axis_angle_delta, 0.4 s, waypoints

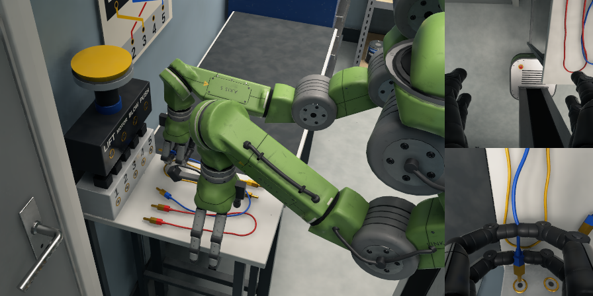R 555 -151 34, 3 1 -100, 2 100 1, 0, tips 18 -6 129, 18 4 129, -18 11 129, -18 -12 128. L 358 151 187, 0 0 -100, 0 -100 0, 126, tips 18 74 147, 18 -74 147, -18 -74 147, -18 74 147. Base. Camera 186 722 932, 21 -71 -67, -95 -30 3

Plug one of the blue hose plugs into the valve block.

right position: 0.7 -0.3 -0.1; rotation: -0.36 -0.20 0.91 1.1; thumb: 0.0 1.9 -1.5; index: 0.0 -2.8 -2.4; middle: 0.0 -2.8 -2.2; ring: 0.0 2.7 -2.0
left position: 0.0 0.1 0.0; rotation: -0.29 -0.96 -0.06 0.1
base: 0.0 0.0 0.0
